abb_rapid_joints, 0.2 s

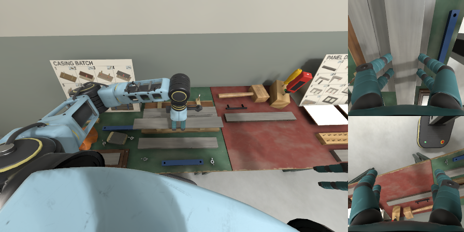R joints 81 121 -62 139 109 -99 -69, 245 -403 291, 0 0 -100, 0 100 0, 112, tips 19 -66 131, 19 66 131, -19 66 131, -19 -66 131. L joints 61 33 -72 117 68 -101 95, 376 72 138, 0 0 -100, -96 -28 0, 48, tips 19 30 130, 19 -34 131, -19 -33 131, -19 31 131. Torso joints 733. Base. Head 16 58. Camera 118 17 619, 51 15 -85, 27 -96 0
T_ROB_R: MoveAbsJ [80.9,120.8,-62.0,139.2,108.6,-99.2,-68.9], vmax, fine, tool0;
T_ROB_R: g_MoveTo 111.7;
T_ROB_R: Set_thumb [18.6,-65.9,131.1];
T_ROB_R: Set_index [18.6,65.7,131.2];
T_ROB_R: Set_middle [-18.6,65.7,131.2];
T_ROB_R: Set_ring [-18.6,-65.7,131.2];
T_ROB_L: MoveAbsJ [60.7,33.1,-72.3,117.4,68.4,-101.1,94.9], vmax, fine, tool0;
T_ROB_L: g_MoveTo 47.9;
T_ROB_L: Set_thumb [19.0,30.5,130.3];
T_ROB_L: Set_index [18.6,-33.6,131.2];
T_ROB_L: Set_middle [-18.6,-33.4,131.1];
T_ROB_L: Set_ring [-18.6,30.8,130.7];
Set_torso [733.1];
Set_base [0.0,0.0,0.0];
Set_head [15.9,58.0];

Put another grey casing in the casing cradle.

T_ROB_R: MoveAbsJ [80.9,120.9,-62.0,139.3,108.6,-99.2,-69.0], vmax, fine, tool0;
T_ROB_L: MoveAbsJ [64.2,30.8,-70.7,104.3,69.5,-100.2,84.8], vmax, fine, tool0;
T_ROB_L: g_MoveTo 33.5;
T_ROB_L: Set_thumb [19.0,2.6,120.4];
T_ROB_L: Set_index [18.6,11.5,111.2];
T_ROB_L: Set_middle [-18.6,11.5,111.1];
T_ROB_L: Set_ring [-18.6,-11.3,111.7];
